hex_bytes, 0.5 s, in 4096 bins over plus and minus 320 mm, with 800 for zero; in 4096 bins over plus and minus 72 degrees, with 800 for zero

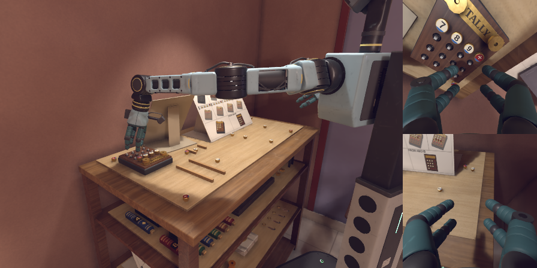R 561 269 1318, -69 61 39, 49 0 87, 49, tips 19 -32 131, 19 32 131, -19 32 131, -19 -32 131. L -246 318 806, -24 97 -2, 4 -1 -100, 36, tips 19 27 131, 19 -26 131, -19 -26 131, -19 26 131. Base. Camera 418, 0 33 95, 100 0 0

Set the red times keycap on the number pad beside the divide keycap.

8007FF7FE80080080091A8008008008008008008008008008008008009A399279D9348C2D01A1B800800800800800800800800800800800800800800800
